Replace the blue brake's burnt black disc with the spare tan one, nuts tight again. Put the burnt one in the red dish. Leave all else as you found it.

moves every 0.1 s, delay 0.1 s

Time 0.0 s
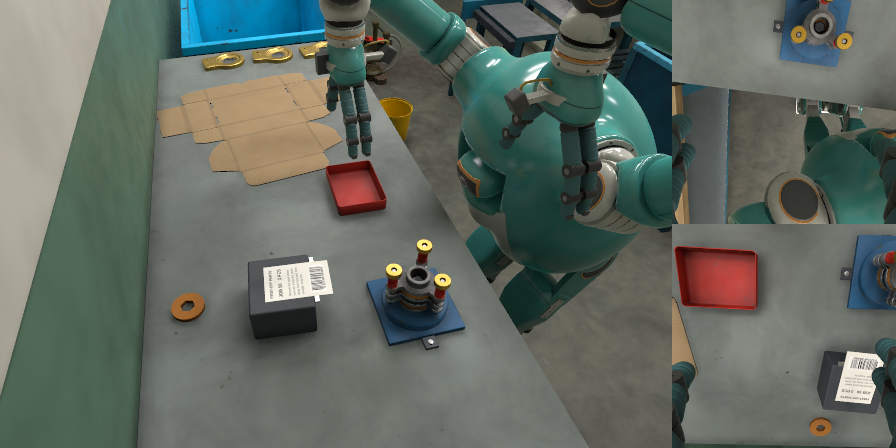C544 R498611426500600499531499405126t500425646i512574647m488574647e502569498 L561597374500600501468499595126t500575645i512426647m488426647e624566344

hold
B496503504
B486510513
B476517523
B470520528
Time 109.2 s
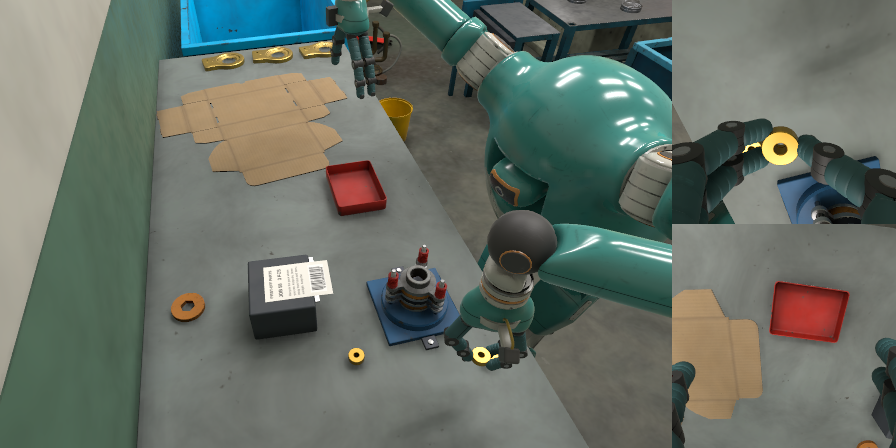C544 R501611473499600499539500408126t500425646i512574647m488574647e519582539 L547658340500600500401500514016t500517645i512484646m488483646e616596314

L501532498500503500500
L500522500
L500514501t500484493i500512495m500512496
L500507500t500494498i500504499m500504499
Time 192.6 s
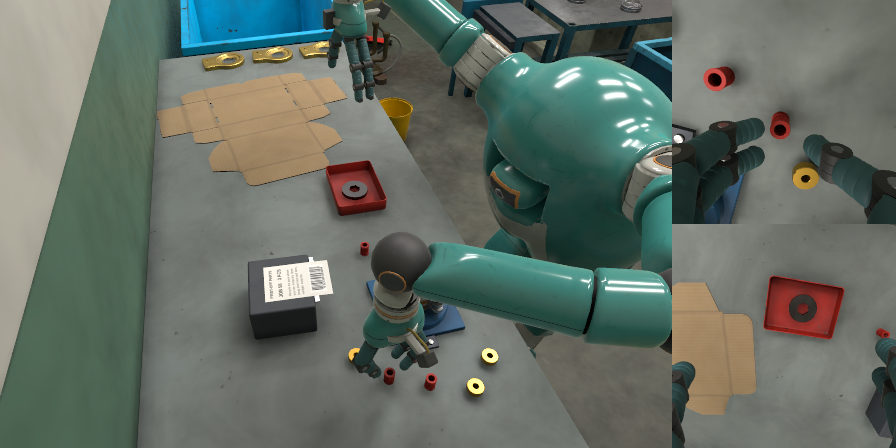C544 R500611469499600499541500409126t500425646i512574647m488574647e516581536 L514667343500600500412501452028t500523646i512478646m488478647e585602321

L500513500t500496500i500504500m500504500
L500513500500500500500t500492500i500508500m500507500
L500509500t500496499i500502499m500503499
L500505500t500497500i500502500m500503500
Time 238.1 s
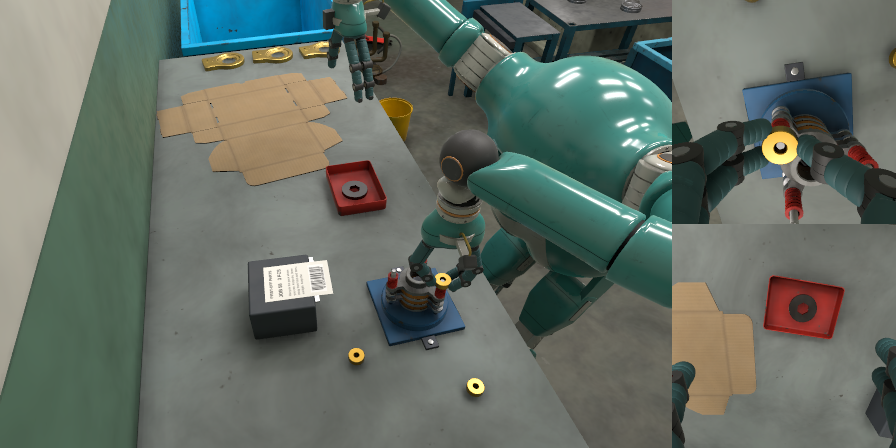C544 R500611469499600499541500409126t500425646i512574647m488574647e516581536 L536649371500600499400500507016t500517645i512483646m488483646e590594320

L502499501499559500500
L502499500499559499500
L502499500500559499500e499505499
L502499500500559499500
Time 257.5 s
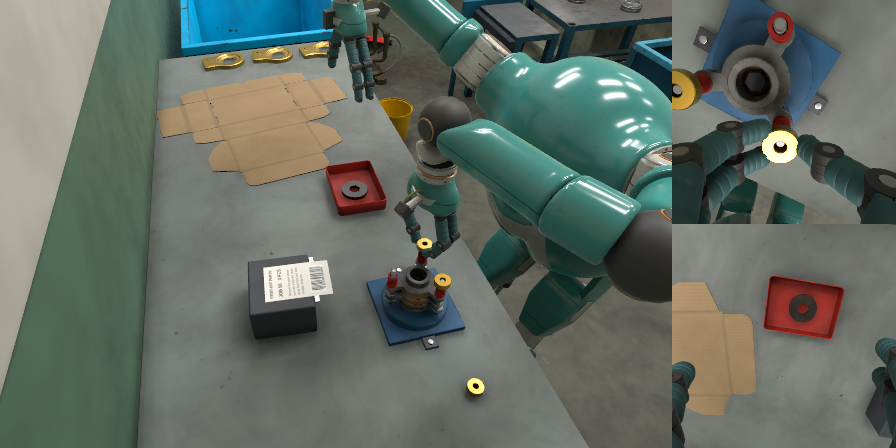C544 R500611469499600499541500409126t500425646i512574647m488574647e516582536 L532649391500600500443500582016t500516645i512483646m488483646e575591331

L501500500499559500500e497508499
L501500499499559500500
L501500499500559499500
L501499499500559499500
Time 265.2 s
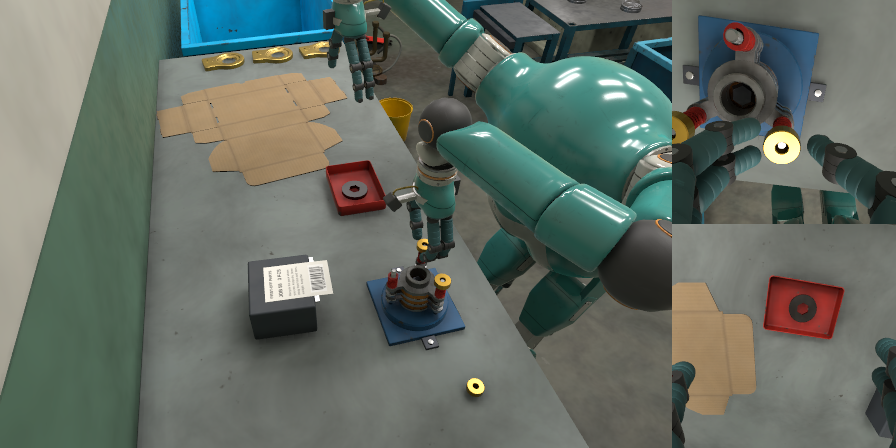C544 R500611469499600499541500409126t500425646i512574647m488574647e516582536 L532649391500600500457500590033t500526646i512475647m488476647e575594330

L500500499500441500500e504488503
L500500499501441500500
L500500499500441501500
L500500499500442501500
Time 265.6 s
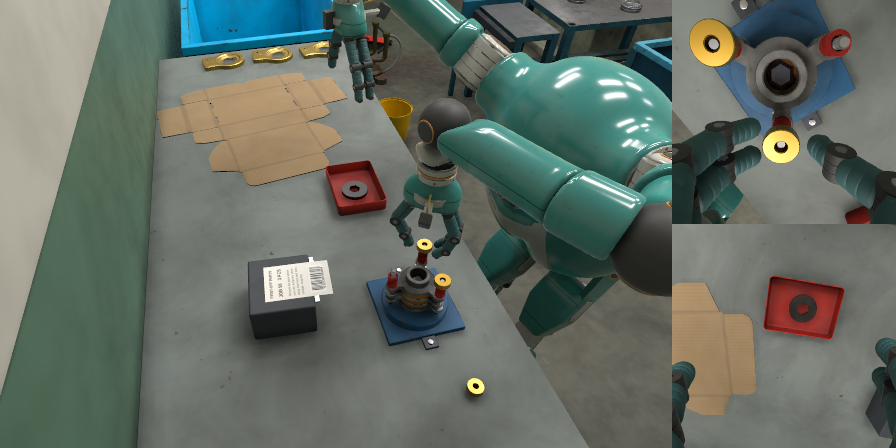C544 R500611469500600499541500409126t500425646i512574647m488574647e516582536 L532649391500600500403500523033t500526646i512475647m488476647e576589331

L500500499501442500500e505488503
L500500499501441500500
L501500499500441501500
L501500499500441501500
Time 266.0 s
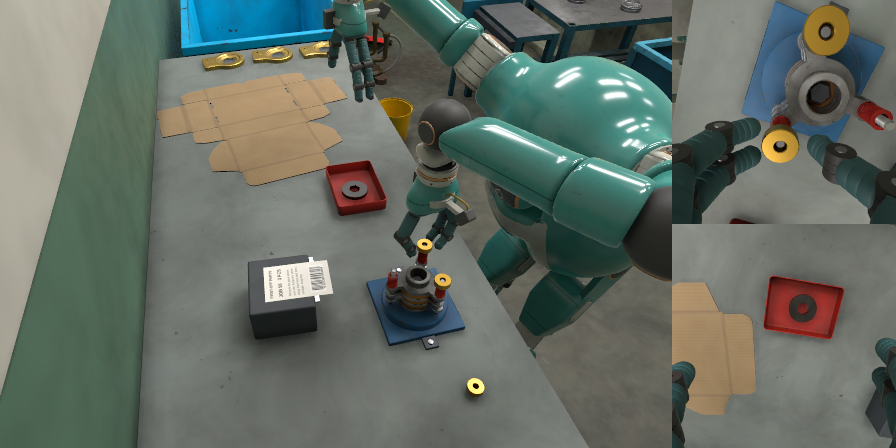C544 R500611469499600499541500409126t500425646i512574647m488574647e516581536 L532649390500600500421500439033t500526646i512475647m488476647e578585332

L501499499500441500500e505487505
L501500500501441500500t500494500i500505500m500505500
L501500500500441501500
L501500500500454500500i500505500m500505500
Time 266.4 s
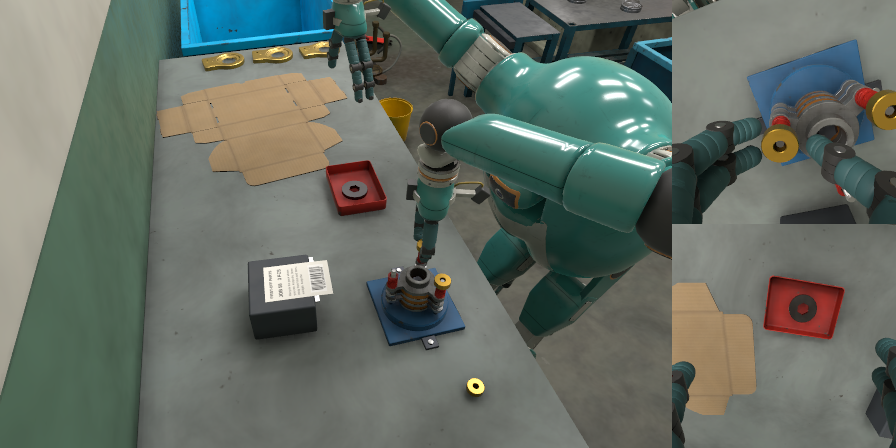C544 R500611469500600499541500409126t500425646i512574647m488574647e516582536 L532649390500600500499500400029t500523646i512477647m488477647e580580334

L500500500500478500500t500494500i500505500m500506500
Li500505500
Lt500497499i500503499m500503499
Lt500489495i500509496m500508496
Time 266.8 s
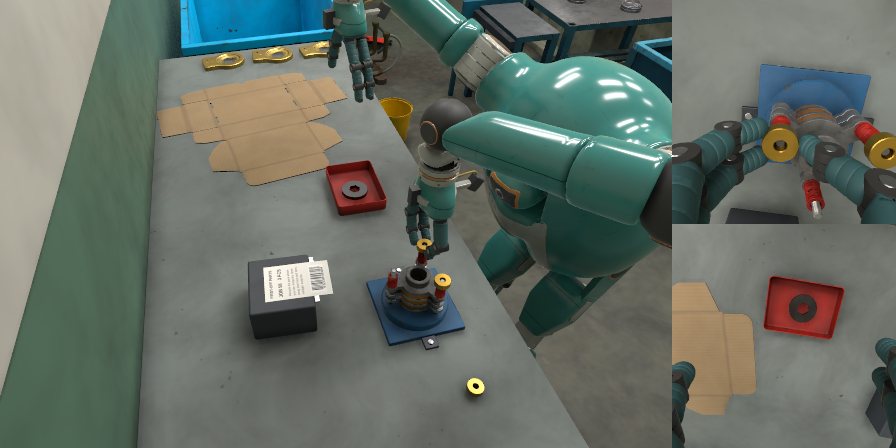C544 R500611469499600499541500409126t500425646i512574647m488574647e516582536 L532649390500600500529500404020t500518646i512481647m488482647e581578335

L500500500500514500500t500482491i500515494m500514494e501500499
L499500500500537500500t500479490i500517493m500516493
L499500500500553500500m500516494
L499499500500558500500t500479490i500518493m500517493
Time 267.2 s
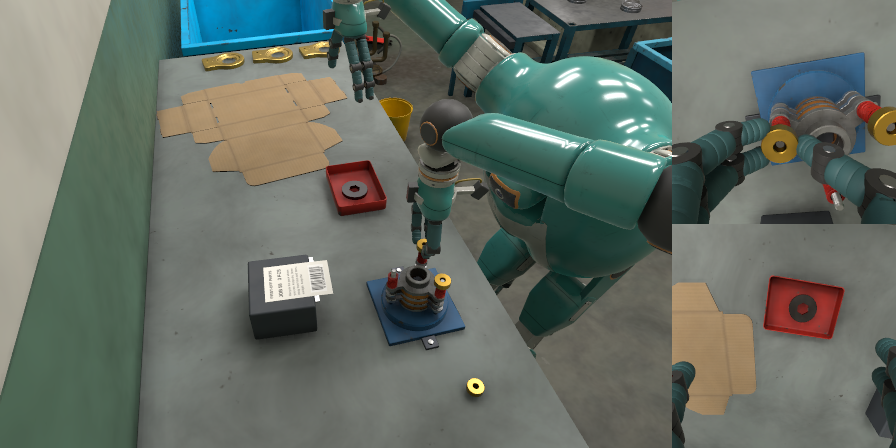C544 R500611469499600499541500409126t500425646i512574647m488574647e516582536 L532649390500600500493500400017t500517645i512482646m488483646e581579335

L499499500499559500500e497509496
L499499501499559500500
L500499501499559499500
L500499501500560499500
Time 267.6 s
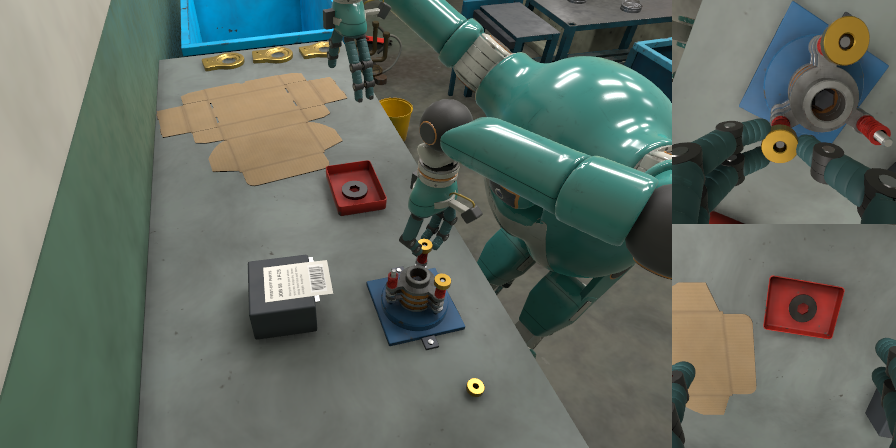C544 R500611469499600499541500409126t500425646i512574647m488574647e516581536 L532649390499600500418500443016t500516645i512483646m488483646e579584332

L500499501500560500500e497509497
L500499501499559500500
L501499501499559500500
L501499500500559500500e497510498
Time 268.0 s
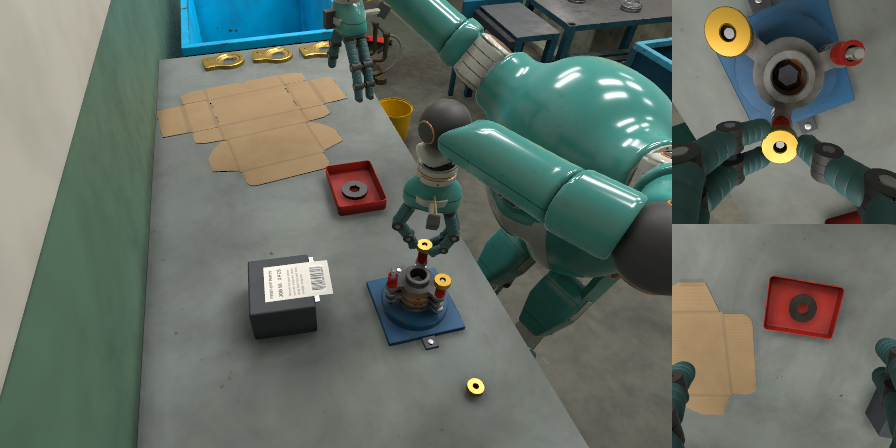C544 R500611469499600499541500409126t500425646i512574647m488574647e516581536 L532649391500600500404500530016t500516645i512483646m488483646e577589331

L501499500500559500500
L501499500499559500500
L501499500499559500500e497507499
L501499499499559500500
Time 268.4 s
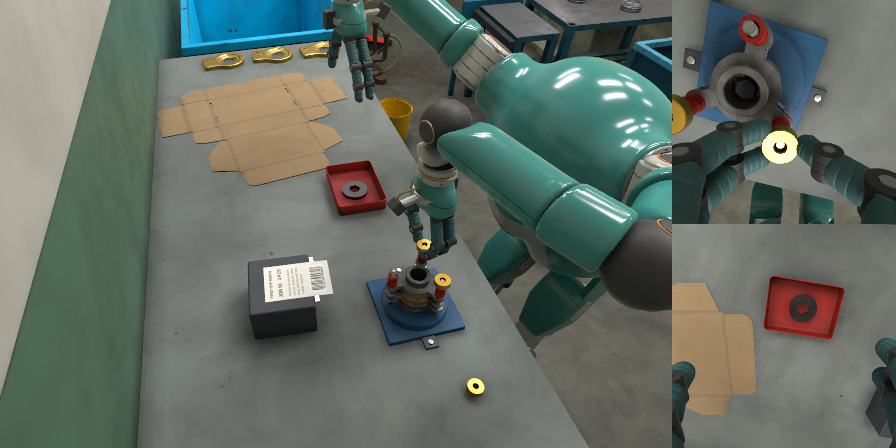C544 R500611469499600499541500409126t500425646i512574647m488574647e516582536 L532649391500600500463499593016t500516645i512483646m488483646e575594330

L501500499499559500500
L501499499499559500500
L501499499500559500500e498508499
L500499498500559500500
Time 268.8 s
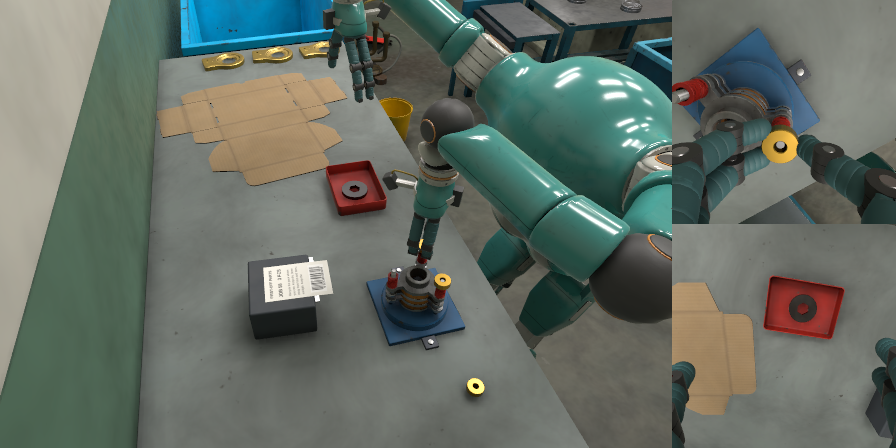C544 R500611469499600499541500409126t500425646i512574647m488574647e516581536 L533649391500600500550500587016t500516645i512483646m488483646e574598329

L500499498499559500500
L500499498499559500500e497508500
L499499498499559500500t500489495i500509497m500509497
L499499498499559500500t500501500i500501500m500501500
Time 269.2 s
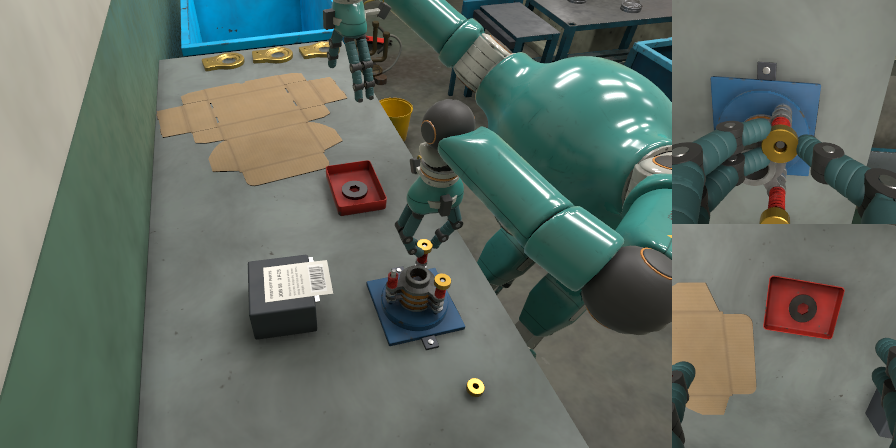C544 R500611469499600499541500409126t500425646i512574647m488574647e516582536 L533649391500600501599500515016t500517645i512483646m488483646e573602329

L499499499500532500500t500501500i500499500m500498500
L500500500500485500500t500502500i500497500m500497500e501495500
L500500501500452500500t500502500i500496500m500496500
L500500501501442500500t500505500i500495500m500495500
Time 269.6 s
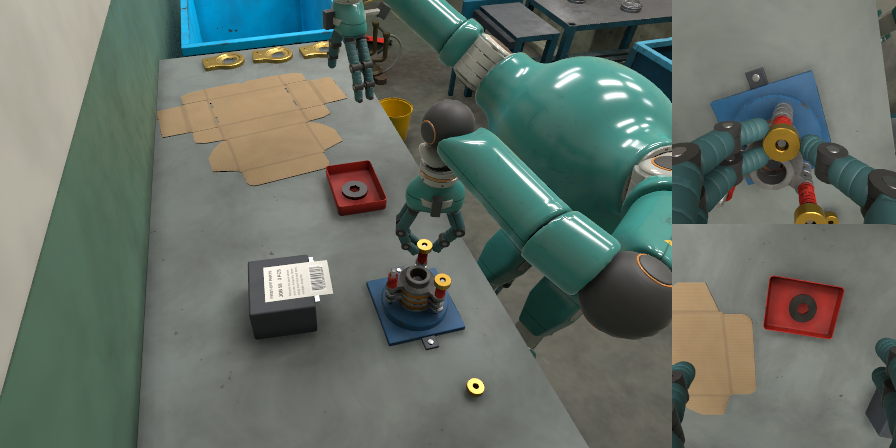C544 R500611469499600499541500409126t500425646i512574647m488574647e516582536 L533649390500600500600500499022t500520645i512480646m488481646e572604328

L499500501501441500500t500505500i500496500e503490501
L499500501500441500500t500504500m500497500
L500500501500441500500
L500500501501441500500m500499500e504489501
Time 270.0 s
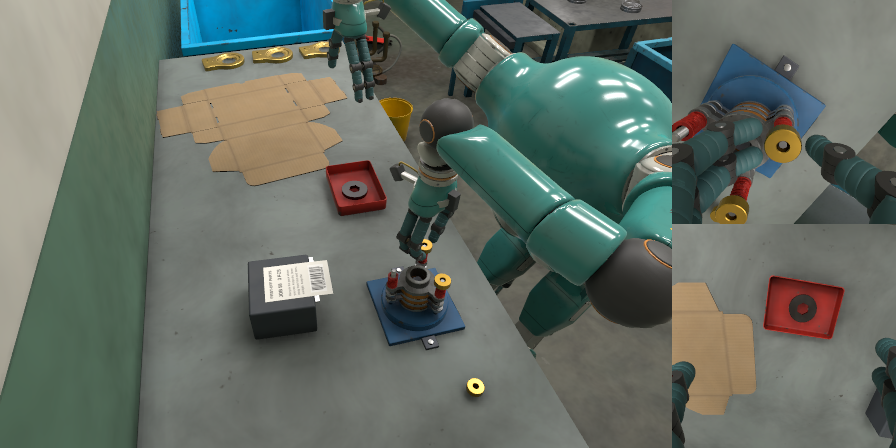C544 R500611469499600499541500409126t500425646i512574647m488574647e516582536 L532649391500600500563500577031t500525645i512476646m488477646e573600329

L499500500501442501500
L499500500500442501500
L499500500500441500500e503489502
L499500500501441500500
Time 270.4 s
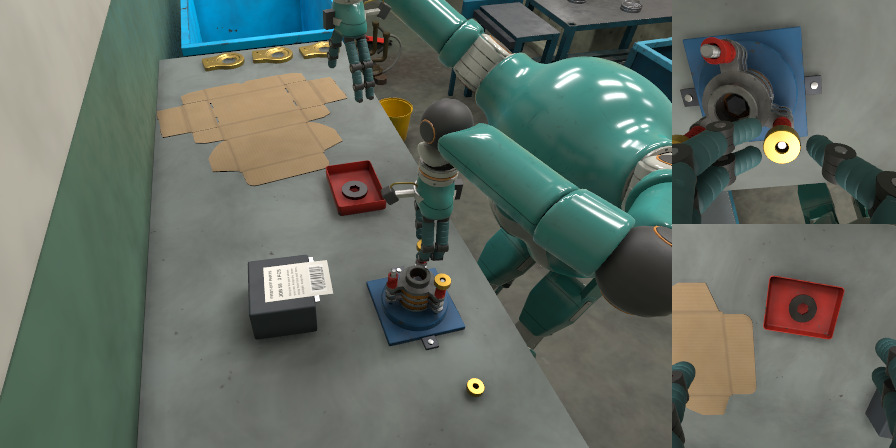C544 R500611469499600499541500409126t500425646i512574647m488574647e516582536 L532649391500600500480500598032t500525645i512476646m488476646e575596330

L499500500501441500500
L500500499500441500500e504489502
L500500499500441500500
L500500499501441500500
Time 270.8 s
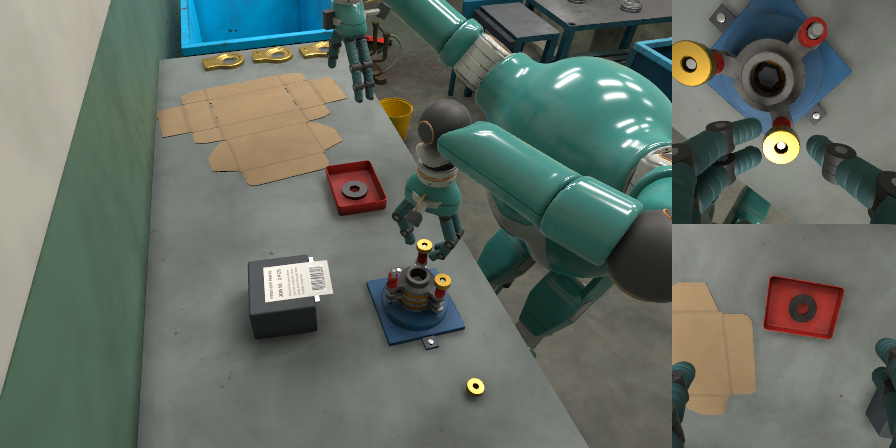C544 R500611469500600499541500409126t500425646i512574647m488574647e516582536 L532649391500600500411500545032t500525645i512476646m488476646e576591331

L499500499501441501500e505488503
L500500498500441500500
L501499499500442500500
L501500499500442500500e504489504
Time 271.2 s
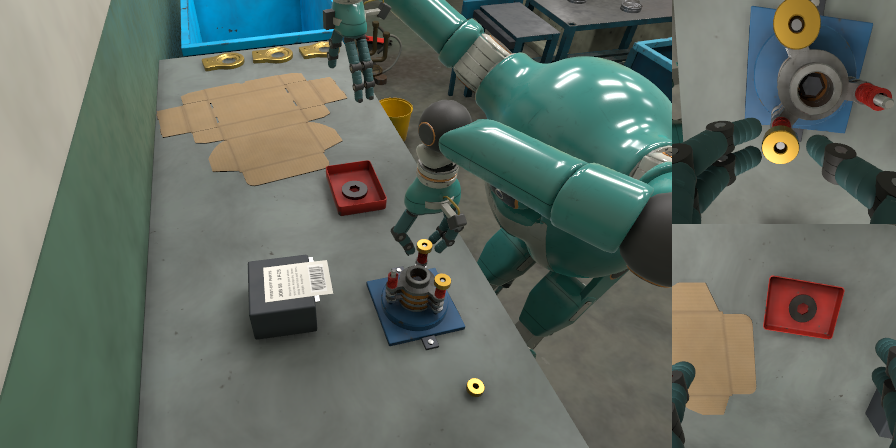C544 R500611469499600499541500409126t500425646i512574647m488574647e516582536 L532649390500600500409500458032t500525645i512476646m488476646e578586332

L500500499501441500500
L501500500501441501500
L501500500500441501500t500496500i500505500m500504500e505487505
L501500500500441500500
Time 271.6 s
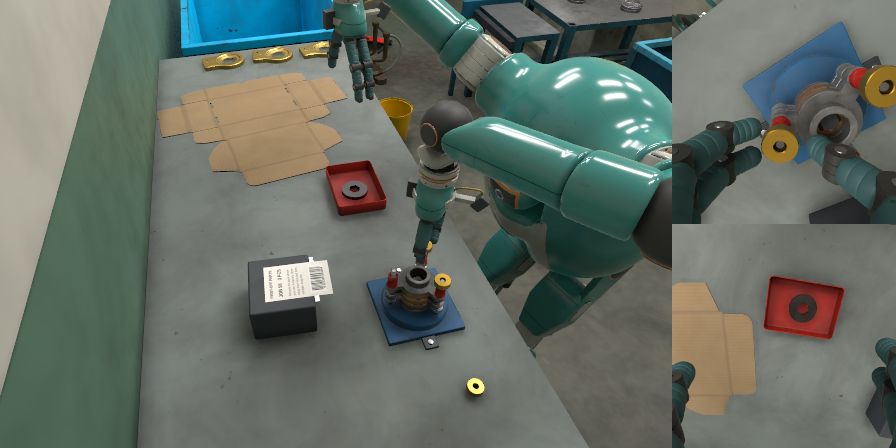C544 R500611469499600499541500409126t500425646i512574647m488574647e516582536 L532649390499600500475500403032t500525645i512476646m488476646e580582333

L501499500501455500500t500496500
L500500500501478500500t500496500i500505500m500504500
Lt500496500i500505500m500504500
Lt500496500i500499500m500504500
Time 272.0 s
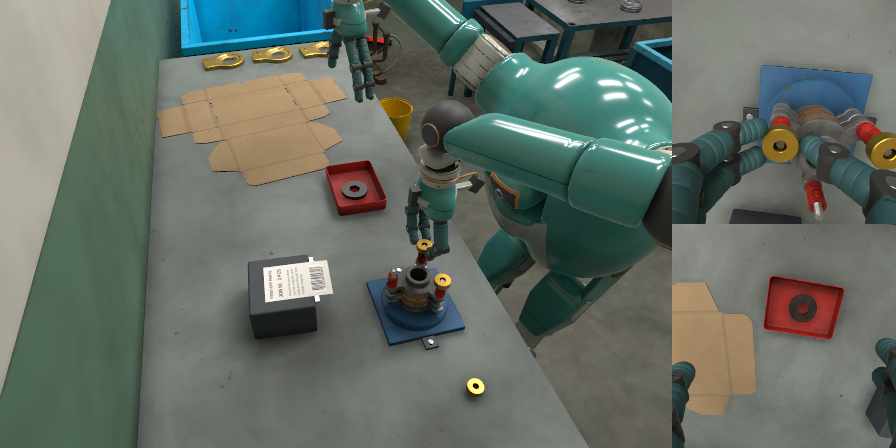C544 R500611469499600499541500409126t500425646i512574647m488574647e516582536 L532649390500600501528501404022t500520645i512481647m488480646e581578335

Lt500499500i500501499m500500501
L500500499499512500500t500491497i500508497m500506498
L500500500499533500500t500485493i500515495m500512495
L499500500500547499500e496508497
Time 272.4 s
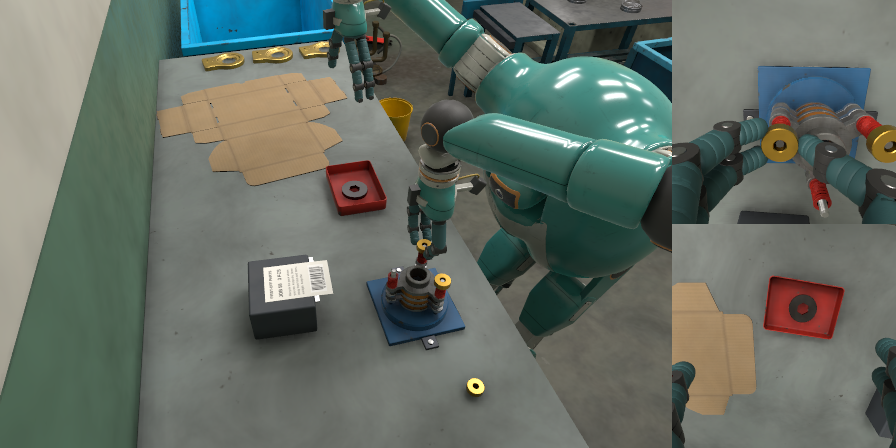C544 R500611469499600499541500409126t500425646i512574647m488574647e516582536 L532649390500600500514500401019t500518645i512481646m488482647e581579335

L499500500500551499500t500485494m500512496
L499500501499552500500i500514495
L499500501499553500500
L500500500500552499500e497508497
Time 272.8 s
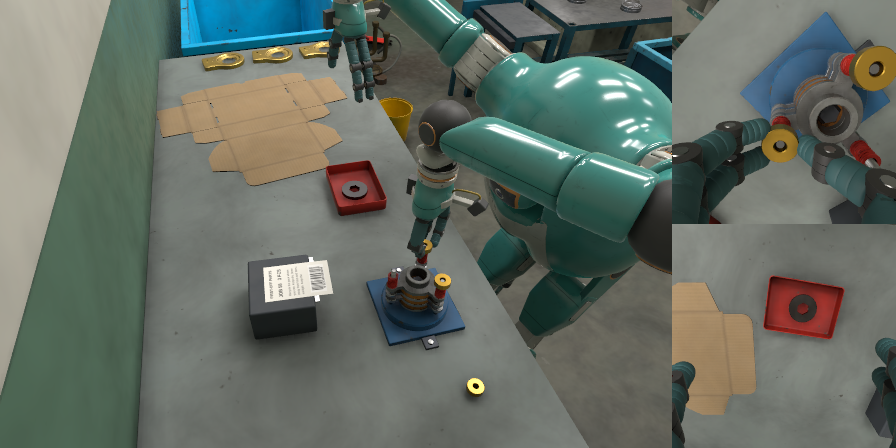C544 R500611469499600499541500409126t500425646i512574647m488574647e516582536 L532649390500600500441500420017t500517645i512482646m488483646e579583333

L500500500500552499500
L500499501499552500500
L500499501499552500500t500483493i500514495m500513495
L500500501500552500500t500485494i500513496m500511496e497508498
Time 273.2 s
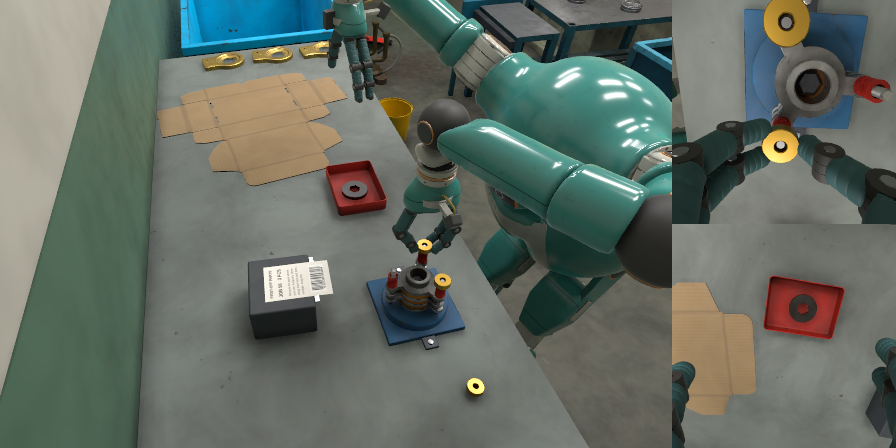C544 R500611469499600499541500409126t500425646i512574647m488574647e516581536 L532649391500600499401500486017t500517645i512483646m488483646e577587332

L500500500500552500500
L501499500500552500500t500492497i500507498m500506498
L501499500500552499500t500501500i500500499m500501500
L500500500499540499500t500501500i500498500m500498500e498506498
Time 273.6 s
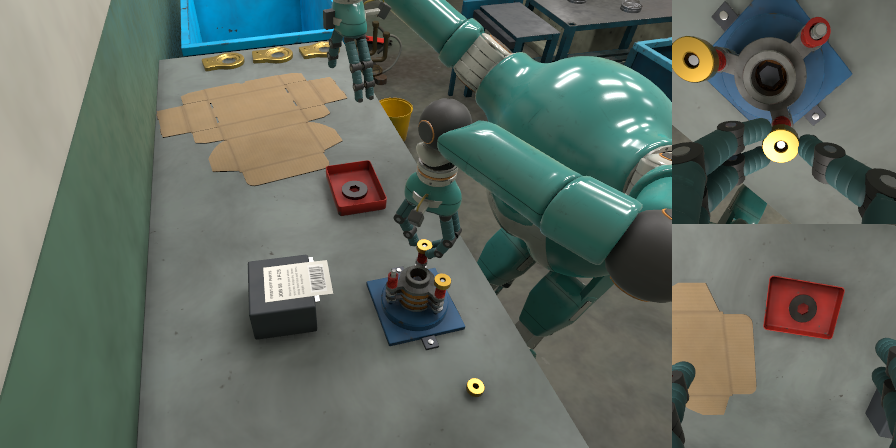C544 R500611469499600499541500409126t500425646i512574647m488574647e516581536 L532649391500600500420500560018t500518645i512483647m488483646e576591331

L500500500500519500500t500502500i500497500m500497500
Lt500503500i500496500m500496500
L500500500t500507500i500493500m500493500
Lt500507500
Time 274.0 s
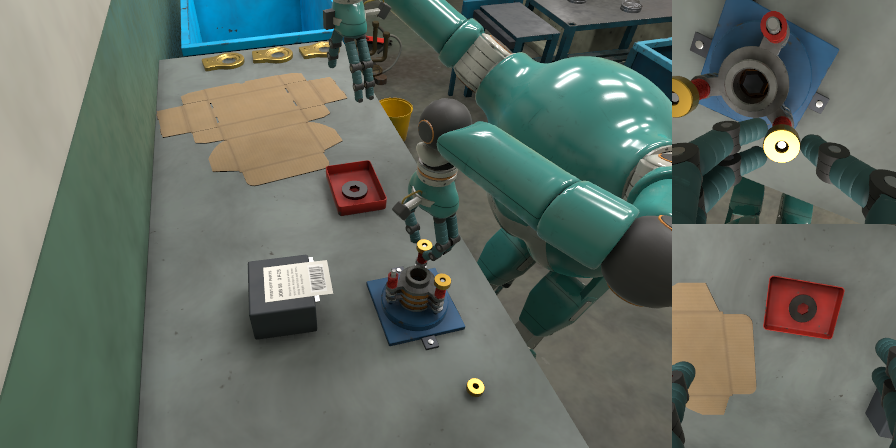C544 R500611469499600499541500409126t500425646i512574647m488574647e516582536 L532649391500600500439500579025t500521645i512479647m488480646e575593330

Lt500505500
Lt500502500
L500496500
L500489500
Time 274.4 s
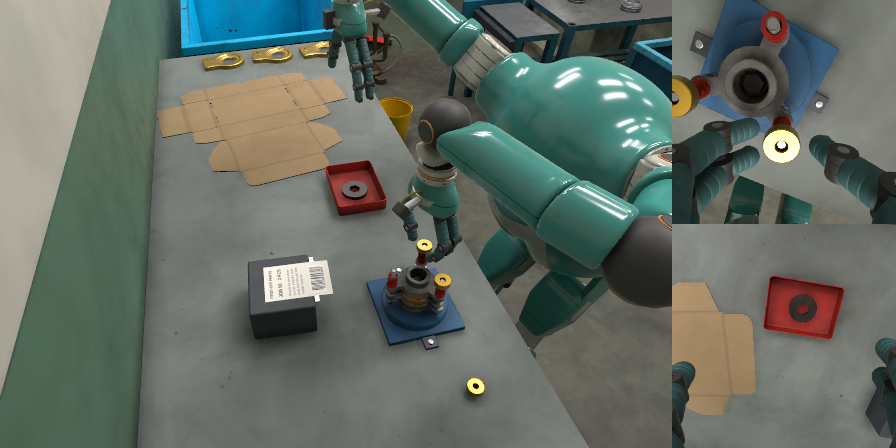C544 R500611469499600499541500409126t500425646i512574647m488574647e516582536 L532649391500600500439500579036t500527645i512474647m488474646e575593330

L501485496500498500500t500498500i500502500m500501500
L503486490500495500500t500493498i500505499m500505499
L506490478500491500500t500497500i500502500m500502500
L510496465500485500500t500501500i500499500m500500501
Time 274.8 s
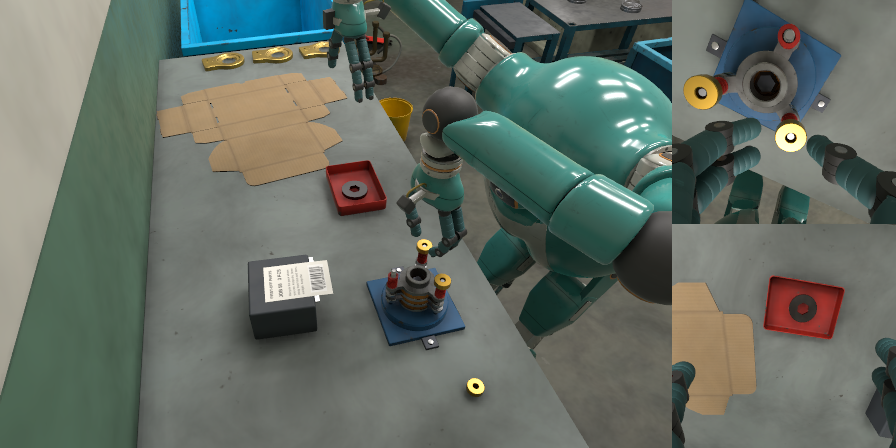C544 R500611469499600499541500409126t500425646i512574647m488574647e516582536 L533643388500600500435500576030t500524645i512477646m488476646e577591330

L513499457500481500500m500498501e536500479
L514500453500479500500e540500480
L514500453500478500500
L514500452499478500500
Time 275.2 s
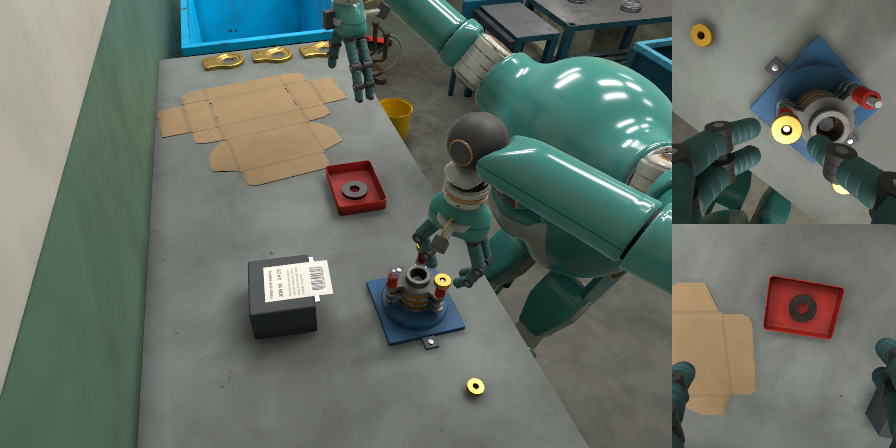C544 R500611469500600499541500409126t500425646i512574647m488574647e516582536 L538643369500600501416500554033t500526645i512475646m488475647e592591321

L514503452499479500500
L514510454500480500500
L512520460500482500500
L509531467499485500500
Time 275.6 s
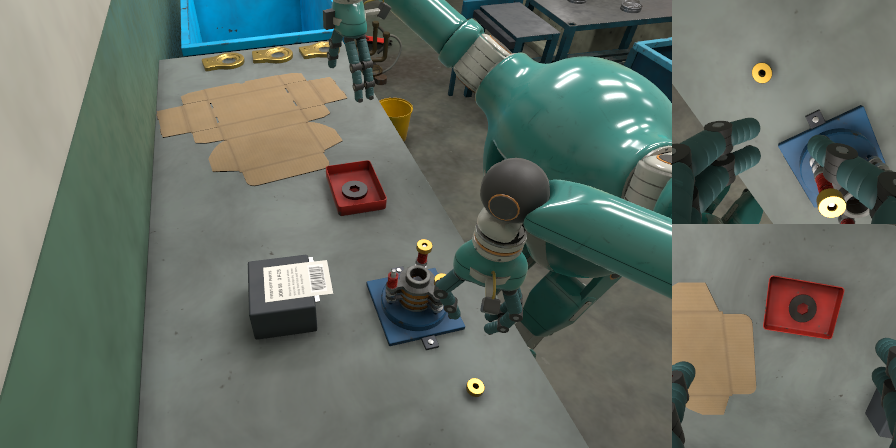C544 R500611469499600499541500409126t500425646i512574647m488574647e516582536 L544646348500600500403500524034t500526645i512475646m488475647e609595314

L506539477499490500500
L504542487500494500500e508508497
L502536494
L500526498
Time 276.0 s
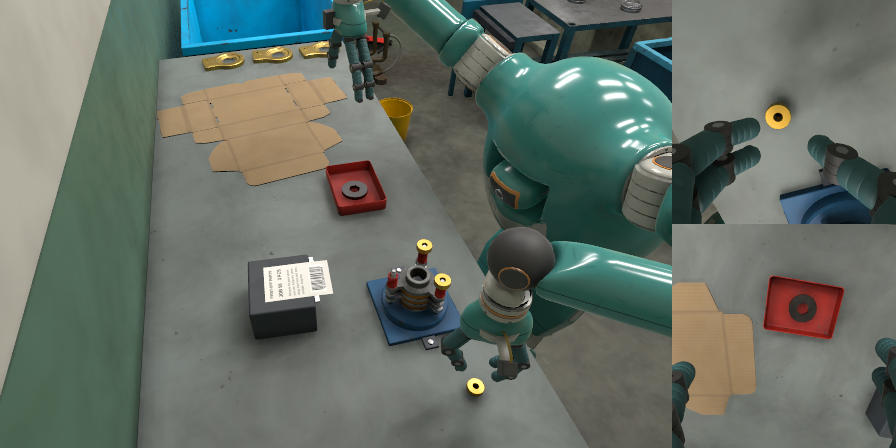C544 R500611469499600499541500409126t500425646i512574647m488574647e516582536 L547663339500600500401500511034t500526645i512475646m488475647e616599312

L500516500
L500506500
hold
hold
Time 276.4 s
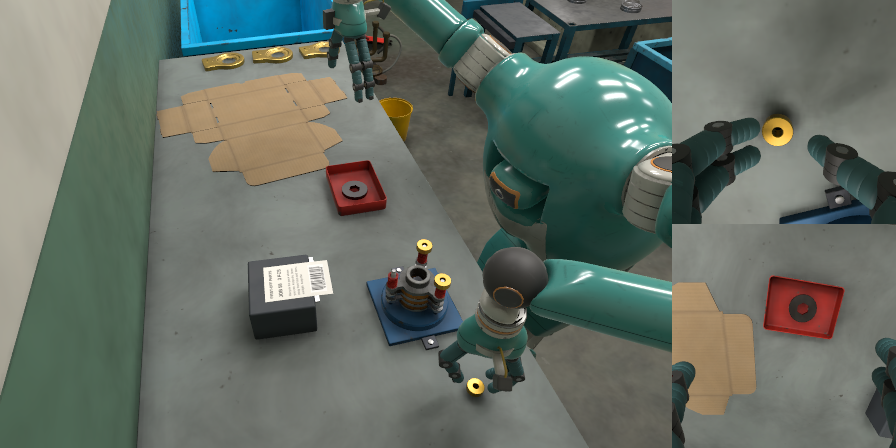C544 R500611469499600499541500409126t500425646i512574647m488574647e516582536 L547668339500600500401500511034t500526645i512475646m488475647e616601312

L501507500500499500500
L502514500t500497500i500504500m500505499
L502516500t500490500i500510500m500506499
L501513500
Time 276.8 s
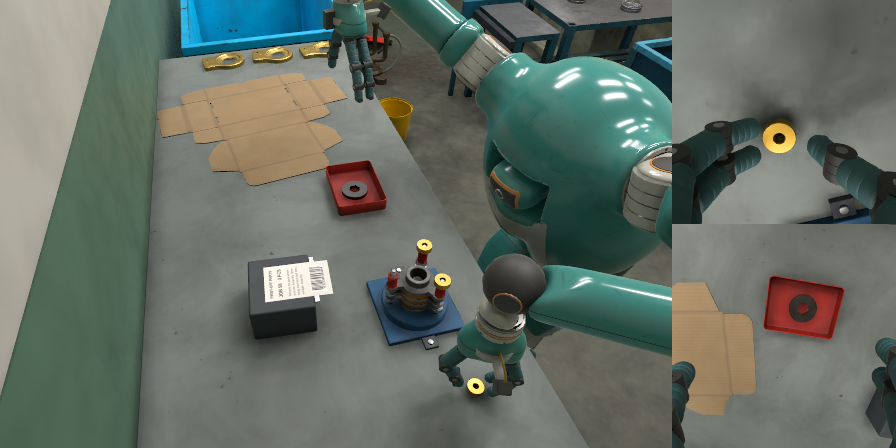C544 R500611469499600499541500409126t500425646i512574647m488574647e516582536 L548672339500600500400500510031t500525645i512476646m488477647e616602311

L500507500t500496500i500505500m500505500
Li500501500m500504500
Lt500496499i500503499m500502500
Lt500488496i500508497m500506498
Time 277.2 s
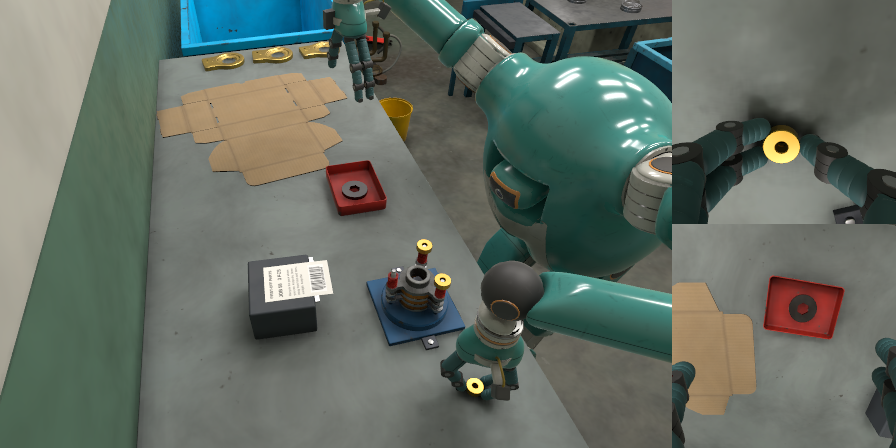C544 R500611469499600499541500409126t500425646i512574647m488574647e516582536 L548675339500600500400500510021t500520645i512482647m488482646e615603311

Lt500485494i500510496m500507497
Lm500508497
L500499500t500487495i500511497m500509497
L500491500
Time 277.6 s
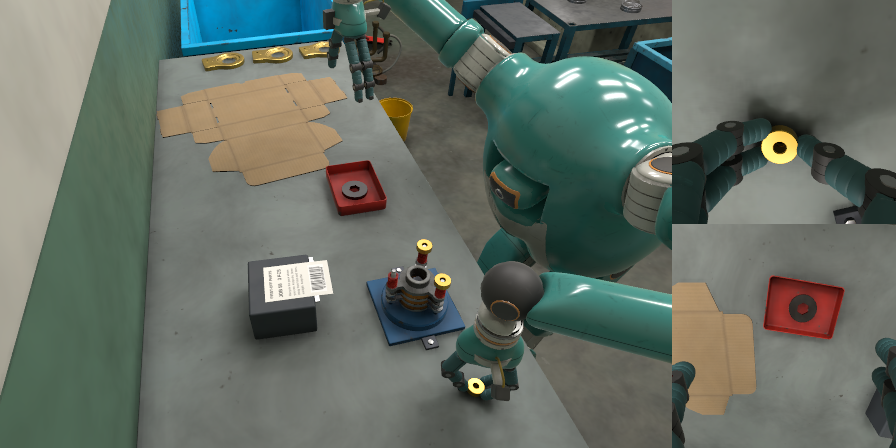C544 R500611469499600499541500409126t500425646i512574647m488574647e516582536 L548675339500600500400500510017t500517644i512483646m488481646e615603311

L500481500i500512496
L498468501500498500500t500487495m500510497
L496458504500494500500
L493453509500487500500t500486495
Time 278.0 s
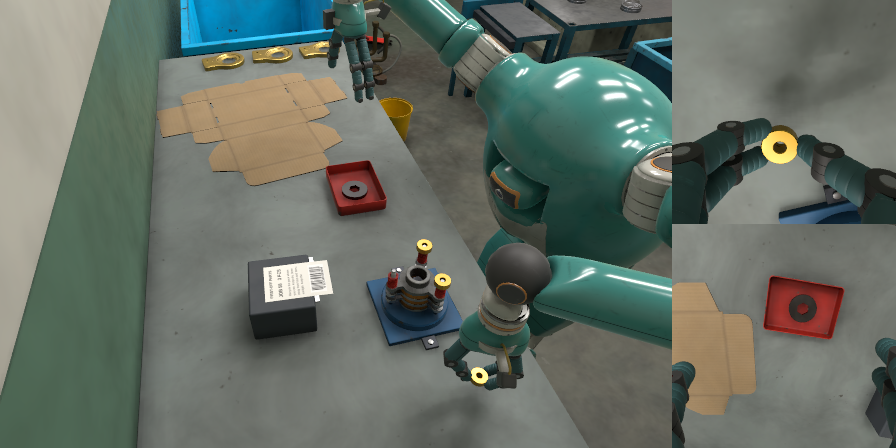C544 R500611469499600499541500409126t500425646i512574647m488574647e516582536 L547664339500600500400500507017t500517645i512483647m488482646e616601311

L488454514500479500500t500484494i500514495m500512496e484483507
L481461522500468500500t500483492i500515494m500514495
L475469530500457500500
L471482534500450500500t500483492
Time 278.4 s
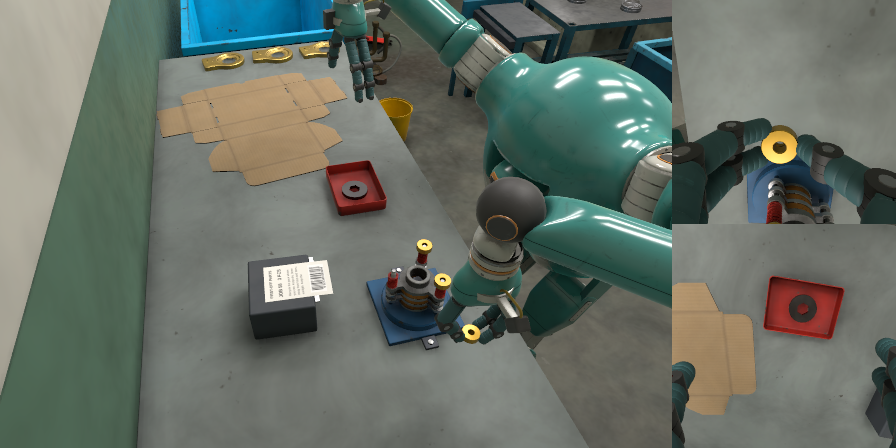C544 R500611469499600499541500409126t500425646i512574647m488574647e516582536 L541646347500600500405500468017t500516645i512483646m488482646e610595314

L469493536500446501500e460487517
L468499536500445501500e461487520
L469500536500445501500e463488522
L470501535501447501500e465490524
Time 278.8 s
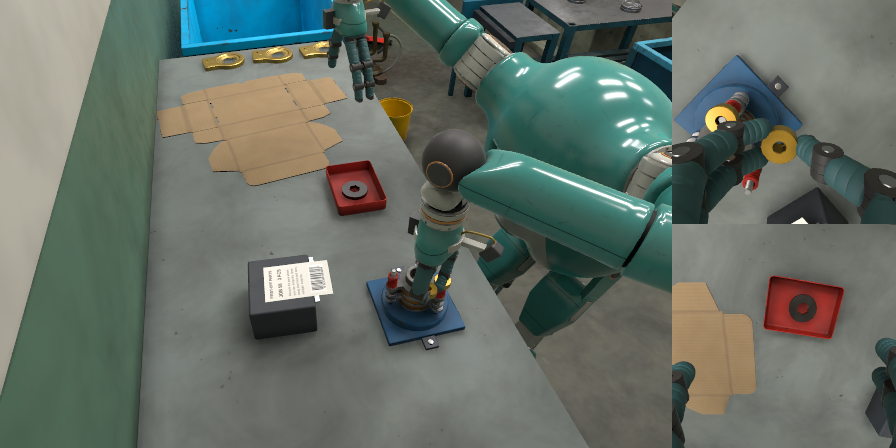C544 R500611469499600499541500409126t500425646i512574647m488574647e516581536 L527642363500600499457500409017t500516645i512483646m488482646e592589322

L473500532501452501500e470490524
L480502524500463501500
L487503515500476501500
L494502507500488501500
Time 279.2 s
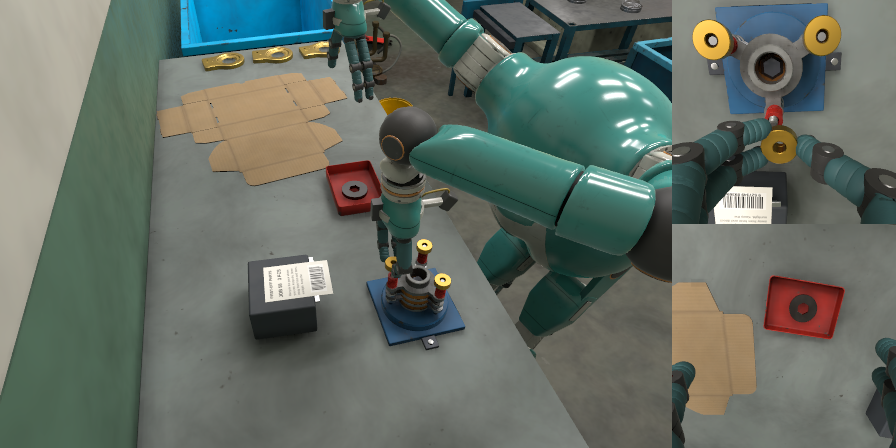C544 R500611469499600499541500409126t500425646i512574647m488574647e516582536 L517643375500600499520499402017t500516645i512483646m488482646e578585332

hold
L500500500
hold
L501501500
L505502500
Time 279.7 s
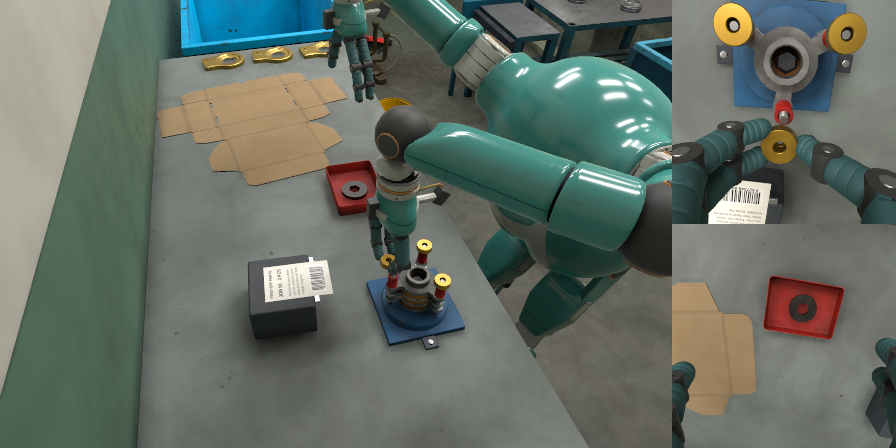C544 R500611469499600499541500409126t500425646i512574647m488574647e516582536 L516643376500600499526499403017t500516645i512483646m488482646e577585334

L508502500501500500500
L506504500
L503506500
L501507500
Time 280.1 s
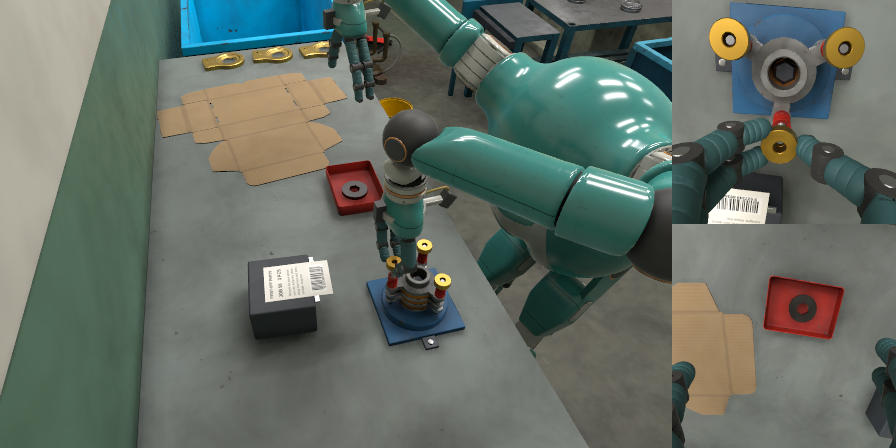C544 R500611469499600499541500409126t500425646i512574647m488574647e516582536 L518645376500600500526500403017t500516645i512483646m488482646e578585332

L500506500
L500506500
L500506500
L500504500
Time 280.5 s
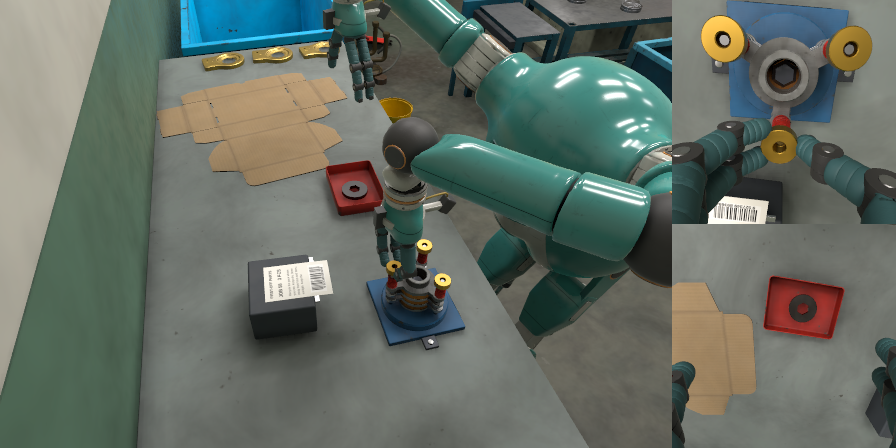C544 R500611469499600499541500409126t500425646i512574647m488574647e516582536 L518648376500600500526500403017t500516645i512483646m488482646e578586332

hold
hold
L500501500499524499500t500480491i500517493m500516493
L499501500499549499500t500479491i500518493
L499501500500557500500m500517494
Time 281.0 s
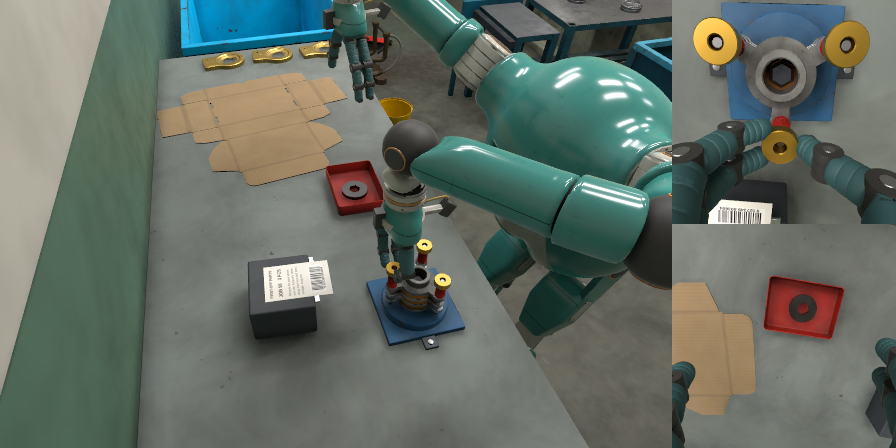C544 R500611469499600499541500409126t500425646i512574647m488574647e516582536 L518648376500600500512500401016t500516645i512484646m488482646e577587331

L499501500500558500500t500479490m500516494e499507497
L500501500499559500500
L500501501499559499500
L500501501500558499500
